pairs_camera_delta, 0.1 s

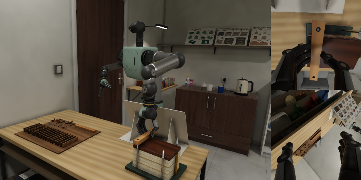R -293 15 1775, 12 72 -68, 65 -58 -50, 126, tips 0 -76 145, 23 74 147, 0 74 147, -23 74 147. L 64 222 988, -2 97 22, 82 15 -55, 22, tips 0 20 144, 23 -19 146, 0 -19 147, -23 -19 146. Base. Camera 592, 4 -98 -21

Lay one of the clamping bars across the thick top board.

R: position x=+0 y=+0 z=+0 thumb thumb_x=+0 thumb_y=+0 thumb_z=+0 index index_x=+0 index_y=-1 index_z=+0 middle middle_x=+0 middle_y=+0 middle_z=+0 ring ring_x=+0 ring_y=+0 ring_z=+0 | L: position x=+0 y=+14 z=+2 rotation rx=-0.2 ry=-0.2 rz=-0.1 grip=-15 thumb thumb_x=+0 thumb_y=-25 thumb_z=-11 index index_x=+0 index_y=+17 index_z=-6 middle middle_x=+0 middle_y=+17 middle_z=-6 ring ring_x=+0 ring_y=+13 ring_z=-4 | base forward=+0 left=+0 turn_left=+0.0
